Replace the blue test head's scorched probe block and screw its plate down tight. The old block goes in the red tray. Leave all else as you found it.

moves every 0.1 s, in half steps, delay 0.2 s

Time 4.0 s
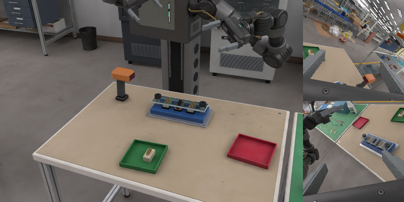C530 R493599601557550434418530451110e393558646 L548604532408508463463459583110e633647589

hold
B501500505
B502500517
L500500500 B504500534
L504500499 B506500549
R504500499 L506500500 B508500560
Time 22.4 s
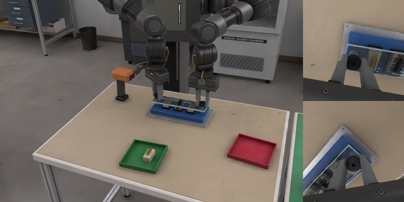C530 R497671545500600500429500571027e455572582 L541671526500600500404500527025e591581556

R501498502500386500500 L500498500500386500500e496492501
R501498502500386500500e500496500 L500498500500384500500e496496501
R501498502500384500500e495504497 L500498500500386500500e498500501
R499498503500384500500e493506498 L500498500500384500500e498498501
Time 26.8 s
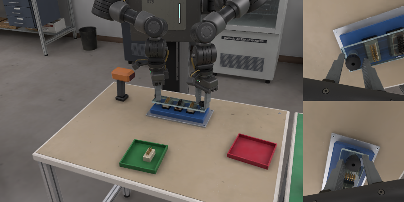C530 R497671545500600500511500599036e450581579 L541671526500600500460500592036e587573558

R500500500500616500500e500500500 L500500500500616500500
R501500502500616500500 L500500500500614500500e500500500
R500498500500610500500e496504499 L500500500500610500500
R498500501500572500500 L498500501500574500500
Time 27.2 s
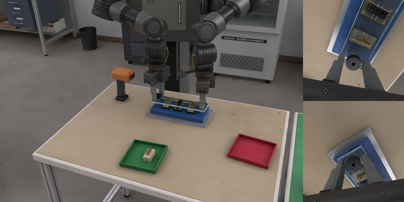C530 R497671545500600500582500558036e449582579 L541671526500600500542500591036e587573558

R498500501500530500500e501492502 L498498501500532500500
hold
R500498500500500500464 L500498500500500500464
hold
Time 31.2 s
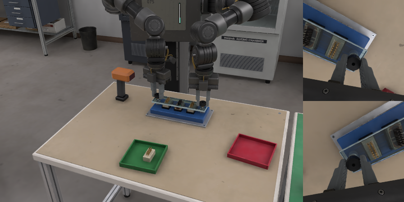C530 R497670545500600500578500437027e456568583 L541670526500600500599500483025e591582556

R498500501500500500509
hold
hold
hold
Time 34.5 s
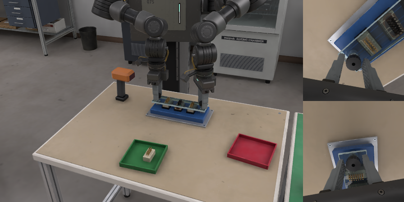C530 R497670546500600500551500586036e450581579 L541670526500600500501500600036e587573558

R500500500499610498500 L500498500501612502500
R500500500500574500500 L501500502500574500500
R498500501502532499500 L500500500500532500500
hold
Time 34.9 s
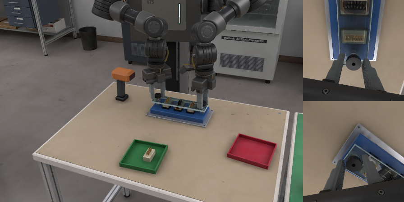C530 R497670546500600500597500525036e449583578 L541670526500600500572500570036e587572558

R500500500500500500464 L500500500500500500464
hold
hold
hold
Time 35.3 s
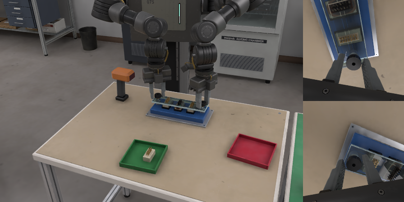C530 R497671545500600500598500518032e449583578 L541670526500600500576500565029e587572558

R500498500500494500500 L500498500500494500500
R500498500500458500500e503484503 L500498500500458500500
R500498500500416500500 L500498500500414500500
R500498500500392500500 L500498500500390500500
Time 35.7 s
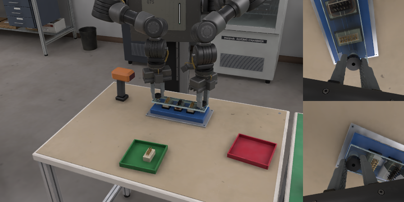C530 R497671545500600500597500523027e449582579 L541670526500600500573500568026e587573558

R500498500500386500500e509466510 L500498500500386500500
R500498500500384500500 L500498500500386500500
R500498500500384500500 L500498500500384500500
R500498500500384500500 L500498500500384500500
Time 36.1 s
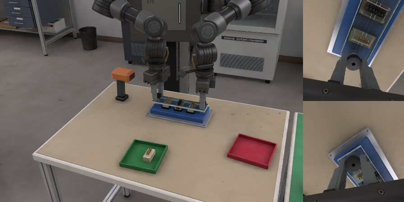C530 R497671545500600500554500584027e452576580 L541670526500600500505500600026e590578557

R501498502500386500500 L500496500500384500500e499506498
R501496502500384500500 L500496500502384499500
R501496502500384500500e501492502 L500496500502386499500e496496501
R501496502500386500500 L500496500500386500500e496492501
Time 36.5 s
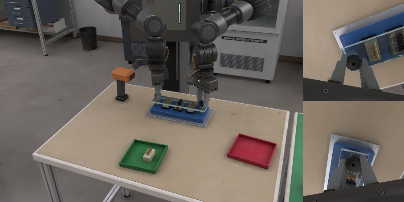C530 R497670545500600500474500597027e455571582 L541670526500600500429500571026e591581556

R501496502500386500500e498498501 L500496500499384498500e499492503
R501496502500384500500e496502499 L500496500500384500500e498496501
R501496502500384500500e493504498 L500496500499384498500
R501496502500384500500 L500496500499384498500e498494501
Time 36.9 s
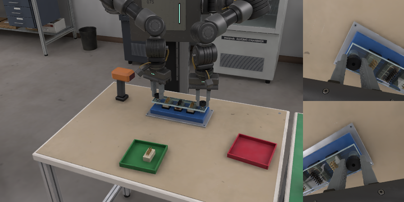C530 R497670545500600500411500546027e455571582 L541670526500600501400500496026e591580556

R501496502500386500500e498498501 L500496500500386500500
R501496502500386500500e496502499 L500494500499386498500e496494501
R501496502500384500500e498500501 L500494500499384498500e498496501
R499494503500384500500e498498501 L500494500500384500500e498494501
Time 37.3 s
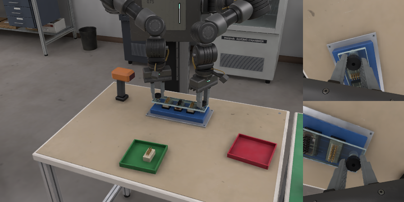C530 R497670545500600500406500466027e454571582 L541670526499600500436500423026e591580556

R499494503500384500500e500498500 L500494500500384500500e498496501
R499494503500386500500e500498500 L500494500500384500500
R499494503500384500500e501496502 L500494500500384500500e497496499
R500494500500384500500e500498500 L500494500500384500500e496492501
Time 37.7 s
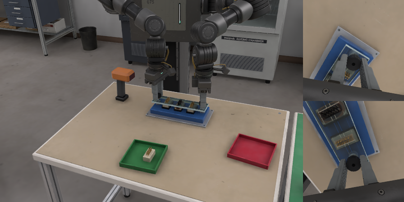C530 R497670545500600500462500407027e454571582 L541670526500600500514500401026e591581556

R500494500500390500500 L500494500500390500500e494488502
R498494501500426500500 L500494500500426500500
R498494501500468500500 L500494500500470500500
L500494500500494500500
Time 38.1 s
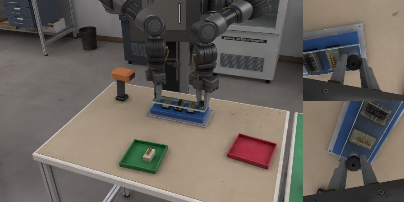C530 R497670545500600500539500408027e455569582 L541670526500600500580500440026e590580556

hold
hold
R501498502500500500500 L501498502500500500500
hold
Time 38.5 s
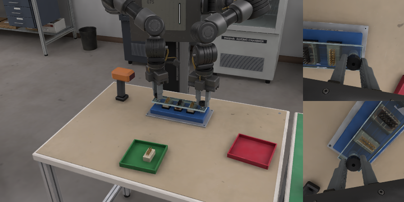C530 R497670545500600500545500411027e455569583 L541670526500600500584500445026e590580556

hold
hold
R499498503500500500510 L499498503500500500510
R499498503500500500509
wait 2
R500500500500514500500e494510496 L500500500500516500500
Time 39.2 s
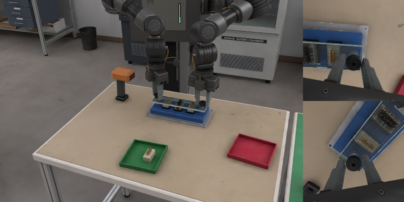C530 R497670546500600500545500411037e455569583 L541670526500600500584500446036e590580556

R501498497500556500500e484526490 L501498497500556500500
R499496498500596500500 L501496497500594500500
R498498501500614500500 L500496500500612500500
R499500503500616500500 L498498501500616500500e489474506
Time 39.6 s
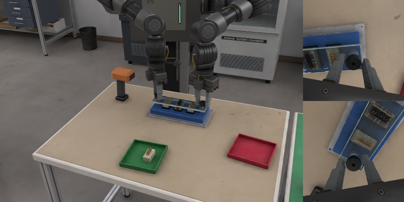C530 R497670545500600500511500401036e453573581 L541670526500600500559500420036e590578557

R500500500500616500500 L501500502500616500500
R500500500500616500500e494522494 L501500502500616500500
R500500500500614500500 L500500500500616500500e499492503
R500500500500614500500e497514497 L500500500500616500500
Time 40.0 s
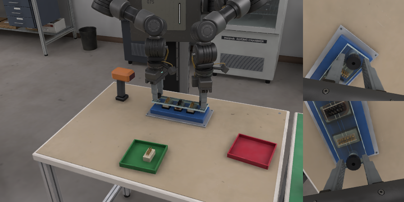C530 R497670545500600500434500425036e450578579 L541670526500600500480500402036e587573558

R500500500500616500500e502504499 L500500500500616500500e502502499
R500500500500616500500e502502499 L500500500498616501500
R501500502500616500500e502500499 L500500500501614502500e506504500
R501500502500616500500e502502499 L500500500500616500500
